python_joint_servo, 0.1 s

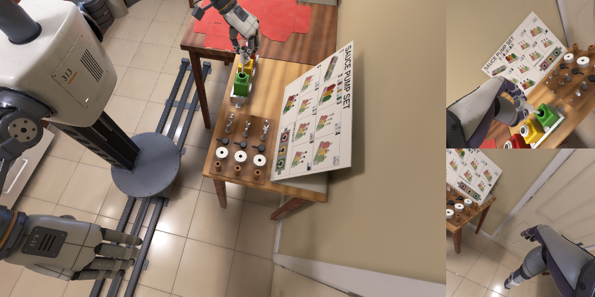R joints 17 112 13 114 106 -74 28, 431 -396 1194, 0 0 -100, 100 0 0, 96, tips 15 -12 123, 21 106 124, 4 106 125, -13 107 122, -28 104 102. L joints 93 56 -73 110 72 -77 39, 571 216 1081, 6 1 -100, -96 26 -6, 15, tips 14 -30 124, 24 -59 126, 6 -61 125, -10 -43 56, -22 -42 51. Torso joints 655. Base. Camera 656 -356 1626, -12 38 -92, 97 23 -3
right.servo_j([0.294, 1.949, 0.220, 1.989, 1.843, -1.293, 0.488])
right.gripper.move(0.096)
right.move_thumb(0.015, -0.012, 0.123)
right.move_index(0.021, 0.106, 0.124)
right.move_middle(0.004, 0.106, 0.125)
right.move_ring(-0.013, 0.107, 0.122)
right.move_little(-0.028, 0.104, 0.102)
left.servo_j([1.615, 0.979, -1.266, 1.927, 1.256, -1.347, 0.682])
left.gripper.move(0.015)
left.move_thumb(0.014, -0.030, 0.124)
left.move_index(0.024, -0.059, 0.126)
left.move_middle(0.006, -0.061, 0.125)
left.move_ring(-0.010, -0.043, 0.056)
left.move_little(-0.022, -0.042, 0.051)
torso.move(0.655)
base.move(0.000, 0.000, 0.000)

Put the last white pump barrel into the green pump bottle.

right.servo_j([0.292, 1.951, 0.221, 1.989, 1.843, -1.292, 0.488])
left.servo_j([1.572, 0.994, -1.275, 1.945, 1.227, -1.305, 0.698])
left.gripper.move(0.000)
left.move_thumb(0.016, -0.043, 0.121)
left.move_index(0.022, -0.051, 0.123)
left.move_middle(0.006, -0.055, 0.123)
